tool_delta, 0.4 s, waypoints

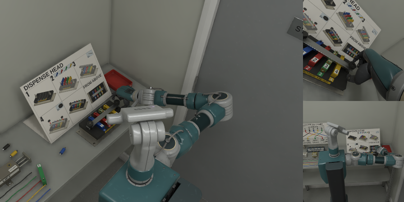R -14 1243 1139, -26 94 21, -74 -33 58, 30, tips 15 16 124, 15 79 126, 6 43 75, -10 40 66, -21 39 59. Base. Camera 1331, 9 73 68, 99 -12 0

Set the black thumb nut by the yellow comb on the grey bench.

R506509493537464493499t499500500i500499499m500500500r500500500l500500500 B500500500
